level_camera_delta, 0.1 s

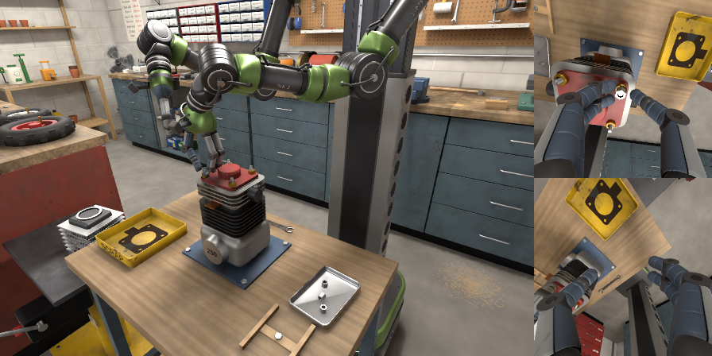R -281 239 834, 0 100 0, -28 0 96, 70, tips 0 -45 145, 12 43 147, -12 43 146. L -163 294 678, -1 100 -4, -84 1 54, 19, tips 0 18 145, 12 -18 147, -12 -18 147. Base. Camera 549, -2 44 90, 100 4 0

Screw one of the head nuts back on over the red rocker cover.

R500500500500500500501t500500500i500500500m500500500 L499500500502463500499t500500500i500499500m500500500 B500500500
